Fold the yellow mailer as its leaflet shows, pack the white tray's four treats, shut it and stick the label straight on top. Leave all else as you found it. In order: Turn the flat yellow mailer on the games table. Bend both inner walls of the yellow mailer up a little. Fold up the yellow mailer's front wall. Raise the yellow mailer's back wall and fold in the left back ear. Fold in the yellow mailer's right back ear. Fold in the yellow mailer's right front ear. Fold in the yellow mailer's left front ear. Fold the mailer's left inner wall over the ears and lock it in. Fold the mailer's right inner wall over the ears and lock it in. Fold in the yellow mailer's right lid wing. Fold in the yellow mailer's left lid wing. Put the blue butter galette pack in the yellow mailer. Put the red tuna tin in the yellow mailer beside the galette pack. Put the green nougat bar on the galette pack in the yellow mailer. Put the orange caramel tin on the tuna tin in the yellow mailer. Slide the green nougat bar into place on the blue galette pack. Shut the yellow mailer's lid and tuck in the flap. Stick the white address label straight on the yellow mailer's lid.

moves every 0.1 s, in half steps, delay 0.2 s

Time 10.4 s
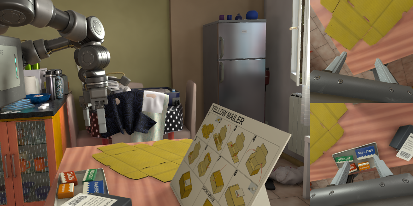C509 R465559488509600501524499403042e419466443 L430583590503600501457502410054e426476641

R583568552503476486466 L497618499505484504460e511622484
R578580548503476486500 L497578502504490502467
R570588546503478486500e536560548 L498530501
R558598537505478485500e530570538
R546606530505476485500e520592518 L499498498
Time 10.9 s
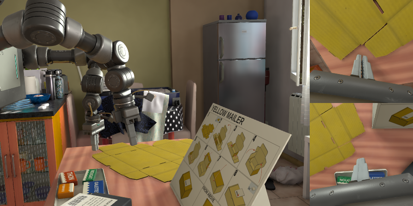C509 R484579501518598506543498410000e431479458 L429603590500600504465504406000e429498637

R532616518505476485500
R521612511506480487500e501604495
R509582504504488491500e495574491 L500508500
R503544501 L498514501e499522505
R500518500501498497500 L498518501e497534511
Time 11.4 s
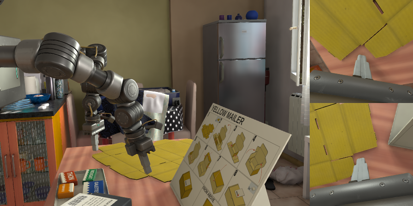C509 R491603505526596514556497417000e434502461 L429604589500600504465504407000e429499637

R498516501 L498518501e496536509
R498512501 Le498518501
hold
hold
hold
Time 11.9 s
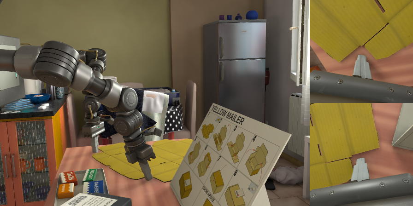C509 R491604505527595514557496418000e434504461 L429605590501600504465504407000e428503638

R498506504 L503504501
R496502509 L506498499499500503500
R492502517 L509498492
R487502522500500504500 L512500486
R486502523 L510500485
R485502518 L510500489
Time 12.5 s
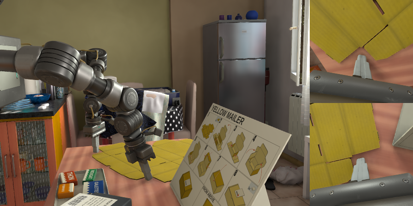C509 R490604507526596514557496418000e434504462 L431605588499600504465503407000e429503637

R487502510499504503500 L513500502
R485502507498510504500 L515500517
R476502510499516505500 L525500534
R466502514497522507500 L532500546
R463502516498524508500 L539500549
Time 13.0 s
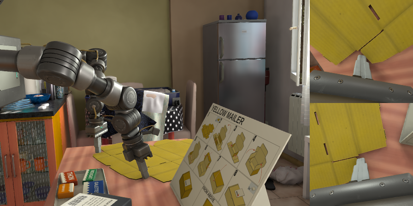C509 R487604509525596511553496415000e435504463 L433605589499600504464503407000e428503639

R462502518498524508500 L541500548
R463502520499524510500 L541500545e495488526
R464502522499524510500 L543500544
R464502526498524508500 L546500545
R465502528500524507500 L548500544
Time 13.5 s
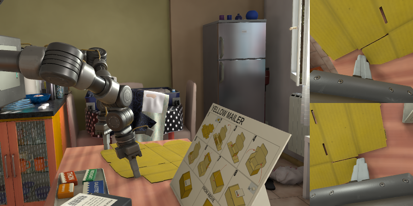C509 R478605512521598504534496406000e436504466 L442605601499600504465504407000e427501646

R465502531501524506500 L548500544
R467502530502524503500e506500522 L547500539
R473502526501520502500e506498522 L539500530
R479502520501514502500e503504512 L530500522
R488500507501508502500 L516500518
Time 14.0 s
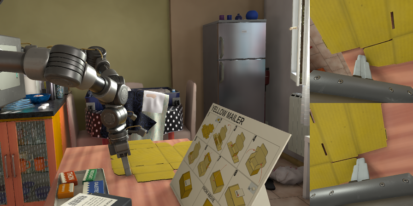C509 R471605518518598498513496401000e437505472 L454605612499600504465503406000e426501651

R494498494 L506498517
R499488482 L499488522
R503474477 L500472523500498500500
R510444478502500499500 L509442523499488494500e489456532
R521422480502500496500 L521420523497478488500e484444540
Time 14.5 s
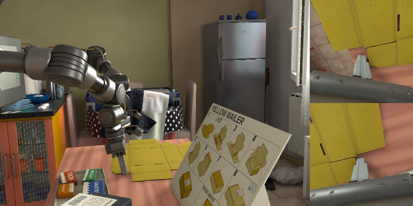C509 R469603517517598497508496400000e437504469 L456604617499600503465503406000e424499654

R544434469 L545434536495474484500e483458538
R566464455501500497500 L568466555495472484500
R583490445501500497500 L583490567496472486500
R588508444500500496500 L587504566498472485500
R577534449501500495500 L577530558500474484500
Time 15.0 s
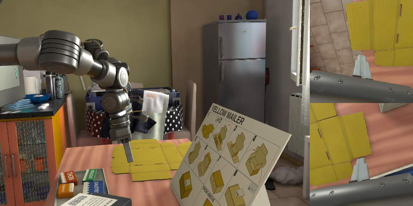C509 R482590507520598499508497400000e435496463 L469590629511599501487503401000e421491663

R558554458501500495500e504532514 L561552547500474484500
R534560475500500496500e502538515 L535560530501478486500
R514552492e500534512 L514554512500484488500
R502532499 L502534503500492493500
R498512501
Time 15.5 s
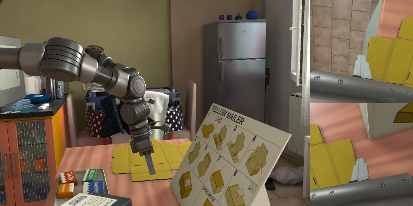C509 R495600499523597499508497400000e436504466 L482600639522598504507503400000e421502663

R498500501501500497500 L498500497
hold
hold
R503504505500498500500 L497506499500498500500
R508508509 L496510498500496500500
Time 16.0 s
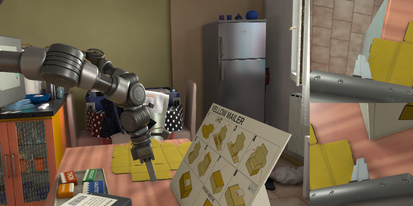C509 R495603498524597500508498400000e436505466 L482603639524597505509503400000e421503663

R506508510 L497510495
R501506509 L500504493
R498504508 L499502491
R498502508 L501500490
R499498510 L501500490
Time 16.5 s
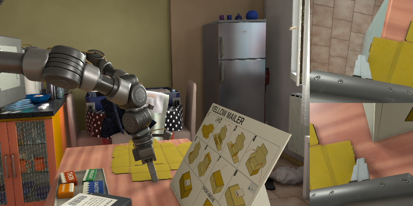C509 R496605501524597500509497400000e436506469 L482605638524597505511503401000e421505662

R499498510 L500498493
R500494507 L500494496
R500488504 L500488496e500488500
R500478507 L500478493e500480500
R499470510 L500470488e500476500
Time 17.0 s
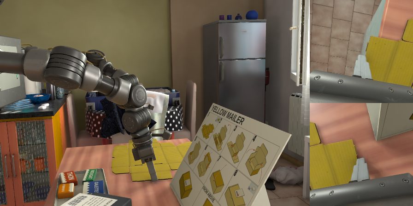C509 R495604502524597499509497400000e436506469 L482604637523597505511503401000e422504661

R499462517 L501462483e503476498
R498458524 L502460476e503472493
R496458533 L502460468
R498462539 L505462462
R497470542 L503470458
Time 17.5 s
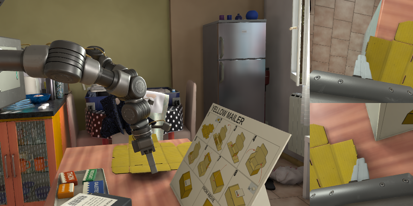C509 R495594505524597499509496400000e437500470 L482594634523597506511504401000e422497660

R496476540 L504476460
R499492514 L502492485
R501510483 L499510517
R504514456 L496512544
R506504447 L494504553
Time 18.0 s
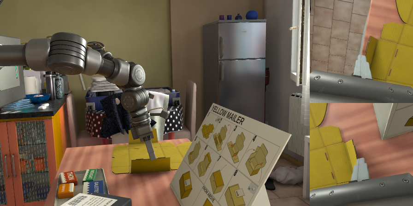C509 R495589510524597499509497400000e437498471 L483590629523597506511503401000e423495658

R503498463e493492476 L497498537
hold
hold
L500502500
hold
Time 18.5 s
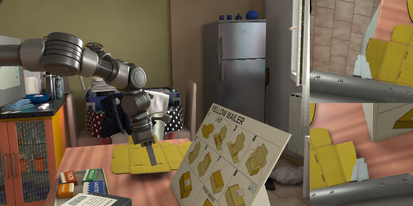C509 R495591502524597500509498400000e436497466 L482591637524597505511503401000e421495664

hold
R486498511500488500500 L505498481499504498540
R471498525502474499500 L511500456501508497540
R455500541502458499500 L518500426500514496540
R442502551503448501500 L525502406500516496540e524504436
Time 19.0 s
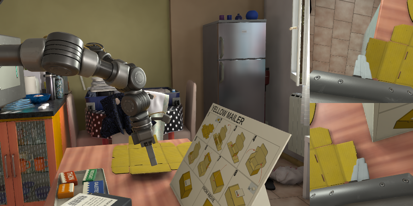C509 R494591503524597501515497401000e436497465 L483591634524597504509502400000e422495661

R435504558501442502500e498488492 L528502396500518496540e528502427
R433502559501442502500 L527502397500518496540e525504422
R436498560503442501500 L527498397497518495540
R434502561502442503500 L525504398497518495540
R434502561502440503500 L528502396499520494536
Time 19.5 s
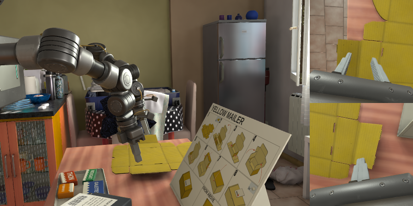C509 R477591518520597514562499422000e435494462 L490591608528596499493501400074e428497643

R434502561501440502500 L528502396499520494500
R433502559501440502500e507494524 L528506396497520495500e505514408
R434502561501440502500e510492532 L524518401497518495500
R436508560502442503500e511498533 L519544420498514497500
R438520556502442503500e511508545 L513568445498508497500
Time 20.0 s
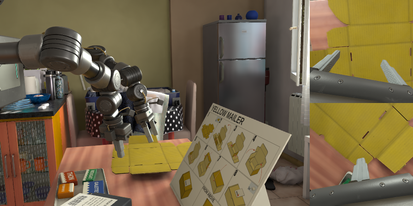C509 R461592532509597522591500459000e436493468 L497593584531595493477500403110e430502620

R453544542501442502500 L508562474
R470562528499446503500 L503542493
R486554516501464502500 L499528503
R497532507 L494530501
R504516500500498500500 L494532501501500502500
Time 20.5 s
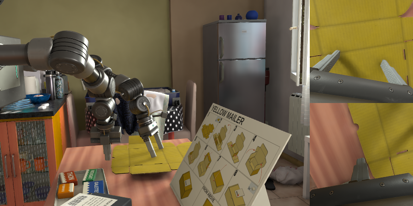C509 R449601543495597524600503508000e439499478 L499604574533594490472500404109e427512609

R506510499
hold
hold
hold
hold
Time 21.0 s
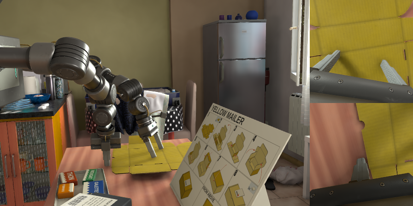C509 R449604543495597524599503511000e439501478 L499604574534593490472500404109e427513609

hold
R507502500
R511504498
hold
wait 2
R510504501
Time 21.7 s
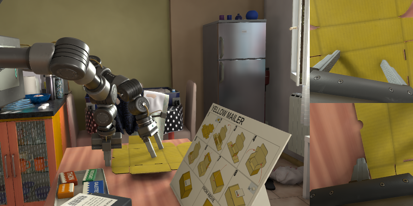C509 R450604543495597524599503511000e439501478 L499604574534593490472500404109e427513609

R514504501
R520504502
R523502503
hold
R520498502
R518492503
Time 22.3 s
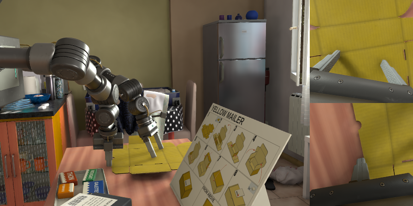C509 R451604543494597523599504511000e439501479 L499604574535593490473500404109e427513609

R519486505
R519480505
R522476505
R526470505
R529468506
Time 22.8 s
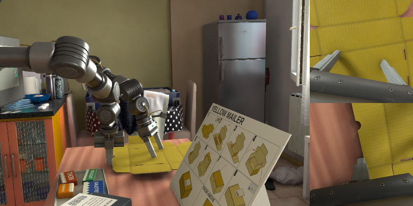C509 R452601543493597523599504511000e439499479 L499604574535593490473500404109e427513609

R535464507e499468505
R540464508
R550466509
R556470511
R565478510
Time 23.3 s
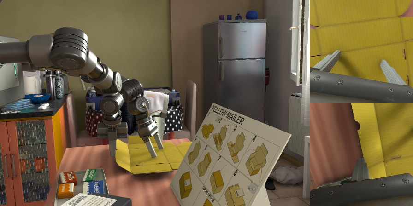C509 R457593543493597523599504511000e439492480 L499604574535593490474500404108e427513609

R570488511
R574502511
R570516511
R562534509
R552550508
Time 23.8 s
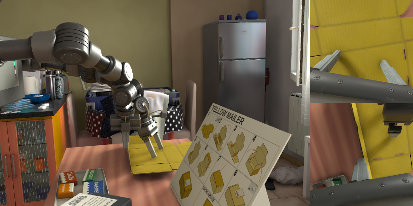C509 R473587545495597523599503511000e440491487 L499604574535593490474500404108e427513609

R539560507
R526564505
R509562504
R499558503
R494552501
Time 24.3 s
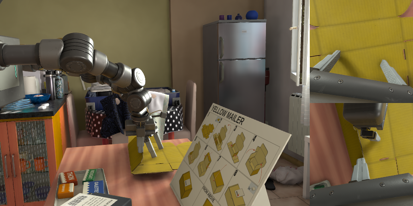C509 R483594546497597524599500511000e440499496 L499604574535593490474500404108e427513609

R489544502
R484530500
R477510500
R464486498e500474477
R455466499e501456467
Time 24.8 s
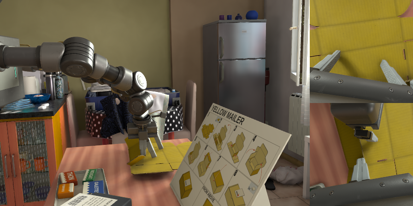C509 R484595547498597524599499510000e440499495 L499604574535593490473500404108e427513609

R467442496e497444464
R477440497e496450470
R492460498e497466483
R500488500
hold
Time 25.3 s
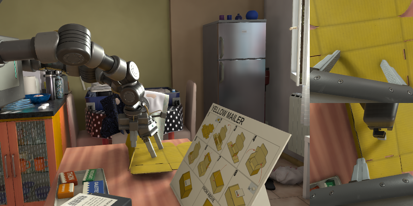C509 R474584546495597524599502511000e439488488 L499604574535593490473500404108e427513609

hold
hold
hold
R504506500
hold
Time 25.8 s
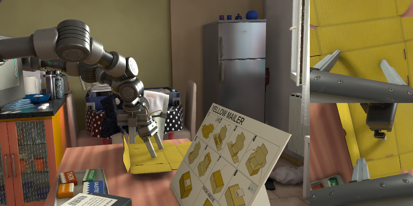C509 R474583546495597524599503511000e439488488 L499604574534593490473500404108e427513609

R505506501
hold
hold
hold
R517504501502502499540 L495512503
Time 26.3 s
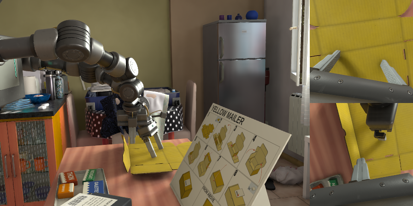C509 R474583546495597524599503511000e439488488 L499604574534593490473500404108e427513609

R531502505503504501540 L495492503
R545500512504506500540 L498474504
R550500521504508500540 L500452507499500498500
R543508532506510499540 L503440528499494491500
R535516542506510499540 L508436551498490485460
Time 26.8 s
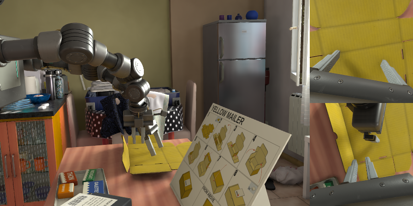C509 R483584548496596527600503507036e440490493 L499599574533594490473500404110e428508613

R520526549505510497535 L516458577497488483460
R509530553505510497500 L522482590497488483460e498478590
R500532554506510499500 L523496596497488483460
R497530553506510499500 L523496596497488483460
R495534545505510497500 L521498597497486483460
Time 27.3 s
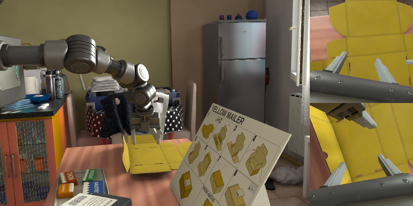C509 R487590562500595532600501497086e439499503 L504590596549587493484501401059e429500635

R494544536505510497500 L520500598499486482460e484504573
R496554521504508500500 L521510597500488484463e483510564
R499558510504504500500 L521522588500490484500e484524552
R498552501502502499500 L515554563501492490500e489546525
R502534499 L509572534500492496500e495554496
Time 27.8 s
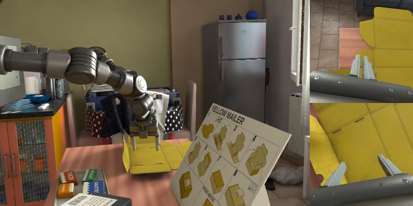C509 R486601568502593535600501491086e438510509 L508592618560580498494502400000e425503653

R500528496 L502566511500480504500
R498536492 L503540501500466512500
R498538492 L505520492499472510500
L504512495
L505506501501498502500
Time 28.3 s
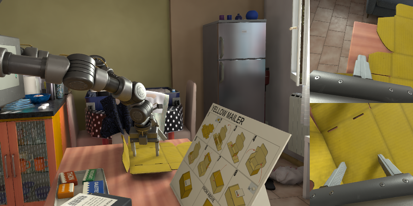C509 R486604569504593537600500491085e437512509 L509603622557582509513502401000e426513645

hold
L506504499
hold
hold
hold
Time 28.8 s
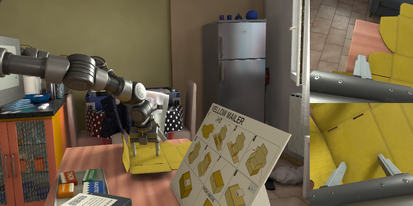C509 R486604569503593537600500491085e437512509 L509603622557582509513502401000e426513644

L511508498
L512508497
hold
hold
hold
L505506497
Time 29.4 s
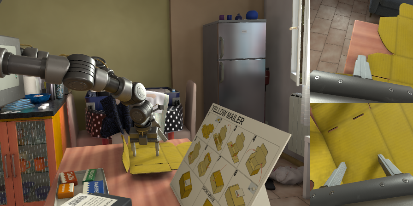C509 R486604569503593537600500491085e437512509 L510604622557582509513502401000e426514643

L505506492
L506506487501502502500
L506506487
L506504491
L505502497
L505496497
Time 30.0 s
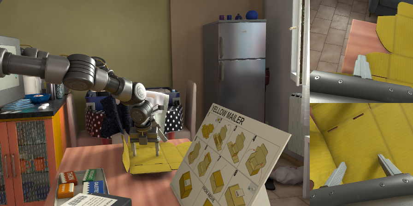C509 R486604569503593537600500491085e437512509 L510604620557582509512503401000e426514641

L507490496
L506484494
L506478491
L506474487
L507474484
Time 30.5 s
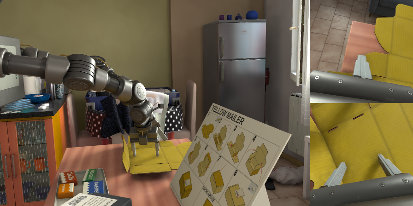C509 R486604569503593537600500491085e437512509 L510599619557582509512503401000e427511642

L509472476e505474490
L510470470e505470485
L511470460499508498500
L511474453500516496500
L513482445500522493500
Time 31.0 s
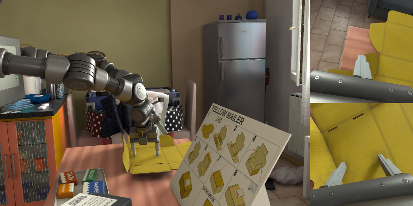C509 R486604569503593537600500491085e437512509 L510591613557582508511503401000e428505640

L514492438499526491500
L515504432498528492500
L514518435498528492500e502512485
L514536442499526494500e500522481
L513552452499522494500e500534477
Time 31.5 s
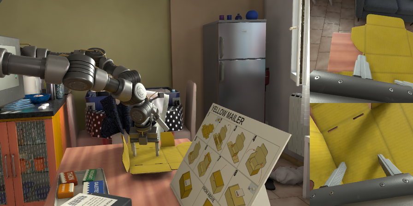C509 R486604569504593537600500491085e437512509 L512586600563577496492502400000e428504639

L511562468501514497500
L510566485502508499500
L508556486
L506544491
L505530492
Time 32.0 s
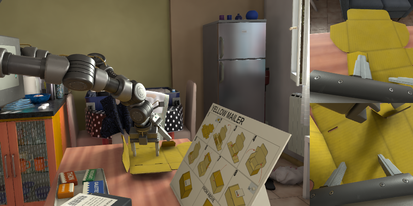C509 R486604569503593537600500491085e437512509 L514598590566574486478502402000e428513633

L506512499
L506488506
L505466511
L505450523500494504500
L502440529501490506500e506442525
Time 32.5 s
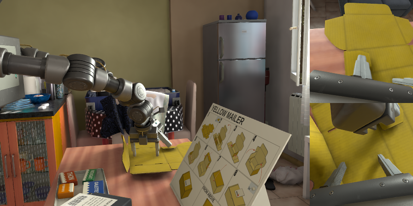C509 R486604569503593537600500491085e437512509 L513598590566574487478502402000e428513634

L502438534501488506500e505442523
L503444528500486504500e501450518
L507464524498478501500
L510482520499472498500
L510498517498468497500
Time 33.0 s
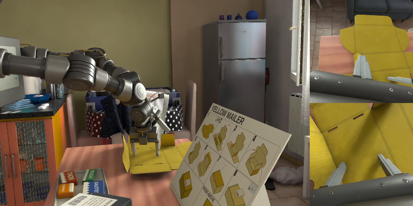C509 R486604569503593537600500491085e437512509 L513582597565576495490501400000e428501639

L513498513498468497500
L511502510499478498500
hold
L505506501
hold
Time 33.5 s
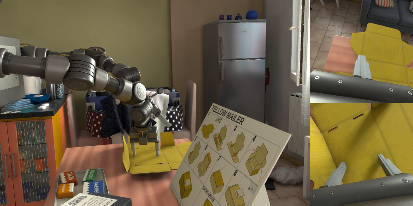C509 R486604569503593537600500491085e437512509 L514581601567574508511500401000e429502635

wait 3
L507508500
hold
L505508501
hold
hold
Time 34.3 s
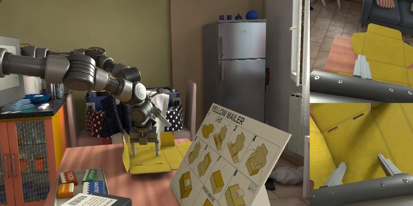C509 R486604569503593537600500491085e437512509 L514581601567574508511500401000e429502635

L517512501
L531520505
L542534507
L549542508
L548552506
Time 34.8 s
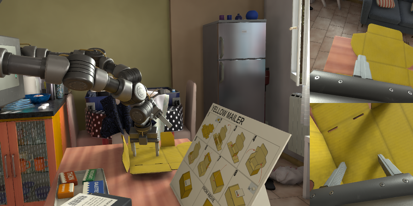C509 R486604569504593537600500491085e437512509 L517583602567574508511500401000e429506632

L544552504
L522544501
L501528497
L490510499e503488520
L486498499
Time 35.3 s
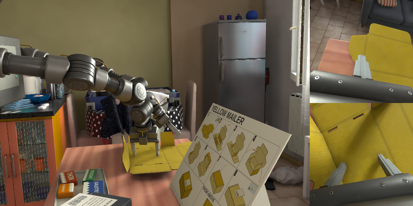C509 R486604569503593538600500491085e437512509 L524593603567574508511500401000e428516622

L480492498
L474490495
L471486494
L469484495
L464482494
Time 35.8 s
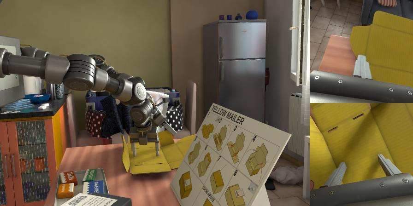C509 R486604569503593537600500491085e437512509 L519590602567574508511500401000e429510631

L459484494e499470533
L456488494e498474532
L456494494e497484530
L455508495e495500531
L455516495e494512529
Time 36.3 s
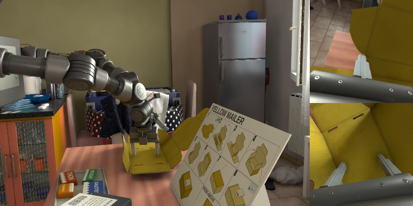C509 R486604569503593537600500491085e437512509 L508584601568573508511500401000e428503640

L457522495
L463526497
L472526496
L480528498
L485528498
